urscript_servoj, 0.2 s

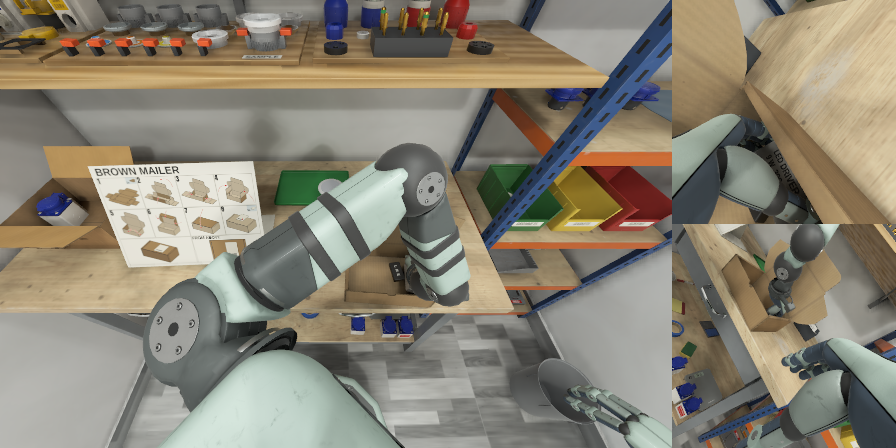R joints 151 104 42 129 62 -21 -114, 356 -271 1058, 12 19 -97, 44 87 23, 81, tips 12 -9 104, 17 85 106, 3 88 105, -11 89 102. L joints 114 -13 34 105 54 15 58, 485 73 919, 5 -8 -100, -83 -56 0, 81, tips 13 7 104, 18 -88 105, 3 -87 105, -11 -86 102. Torso joints 823. Base. Head 41 52. Camera 109 46 1550, 47 41 -78, 66 -75 0
servoj([2.6285, 1.8208, 0.7311, 2.2580, 1.0792, -0.3725, -1.9935]) # right
rq_move(0) # right
set_thumb([0.012, -0.009, 0.104]) # right
set_index([0.017, 0.085, 0.106]) # right
set_middle([0.003, 0.088, 0.105]) # right
set_ring([-0.011, 0.089, 0.102]) # right
servoj([1.9828, -0.2187, 0.5901, 1.8243, 0.9406, 0.2688, 1.0052]) # left
rq_move(0) # left
set_thumb([0.013, 0.007, 0.104]) # left
set_index([0.018, -0.088, 0.105]) # left
set_middle([0.003, -0.087, 0.105]) # left
set_ring([-0.011, -0.086, 0.102]) # left
set_torso([0.823])
set_base([0.000, 0.000, 0.0000])
set_head([0.7193, 0.9009])

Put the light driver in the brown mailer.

servoj([2.6297, 1.8178, 0.7299, 2.2573, 1.0774, -0.3731, -1.9913]) # right
rq_move(1) # right
set_thumb([0.012, -0.008, 0.104]) # right
set_index([0.017, 0.088, 0.104]) # right
servoj([1.9764, -0.2168, 0.5860, 1.8242, 0.9361, 0.2718, 1.0046]) # left
rq_move(36) # left
set_thumb([0.013, 0.004, 0.105]) # left
set_index([0.018, -0.086, 0.105]) # left
set_middle([0.003, -0.086, 0.106]) # left
set_base([0.000, 0.000, 0.0002])
